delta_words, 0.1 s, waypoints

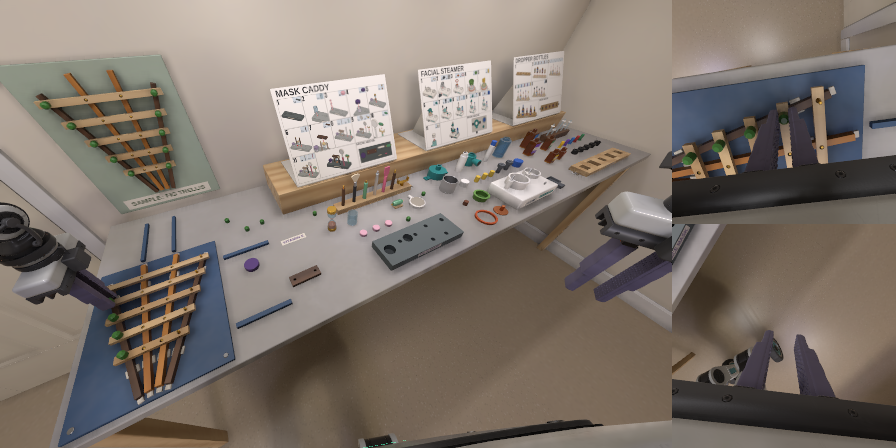R 430 346 195, 0 100 1, 86 0 -51, 30. L -541 500 247, 0 100 0, -46 0 89, 14. Base. Head -7 45. Camera 543, 0 71 71, 100 0 0

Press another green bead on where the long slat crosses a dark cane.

R right 0 tipleft 1 L right 1 up 3 tipaway 1 tipright 1 close 14 B501500500
